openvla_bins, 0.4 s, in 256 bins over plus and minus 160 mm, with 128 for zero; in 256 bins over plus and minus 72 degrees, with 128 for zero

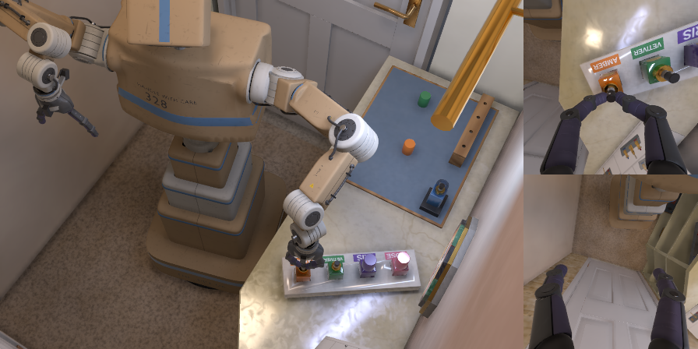R -501 -125 1625, 2 47 88, 96 24 -15, 126, tips 0 -74 146, 0 74 147. L 113 243 1697, 1 48 88, 97 20 -12, 8, tips 0 13 145, 0 -11 146. Base. Camera 2571, -2 -47 -88

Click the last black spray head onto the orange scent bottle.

128 128 128 128 128 128 255 128 128 128 128 128 128 129 130 132 128 128 128 0 128 122 124 128 136 120 128 128 128
